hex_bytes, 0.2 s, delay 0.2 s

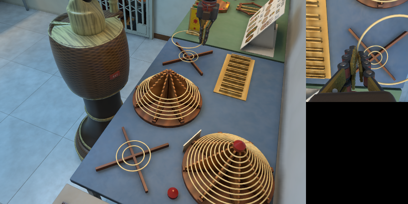R 247 634 1011, 1 100 0, -95 1 31, 3. Base. Camera 825, 0 73 68, 100 0 0

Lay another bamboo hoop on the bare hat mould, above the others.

A2085571580380E74BFFF800800800
